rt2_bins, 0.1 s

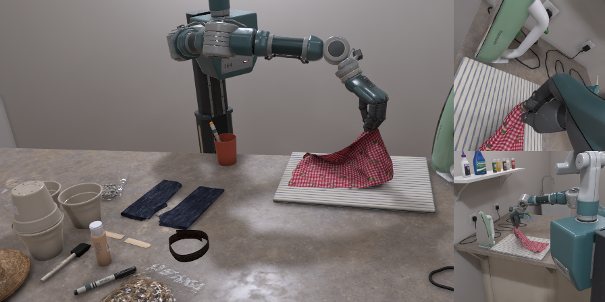R 725 62 1070, 1 -8 -100, 92 39 -2, 0, tips 14 41 125, 22 50 126, 5 49 125, -12 47 122, -28 49 109. Camera 1573 -815 1558, -81 42 -41, 49 86 -10

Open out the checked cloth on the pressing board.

0 128 137 122 119 118 131 255 128 128 128 128 128 128 128 128 128 128 128 128 128 128 128
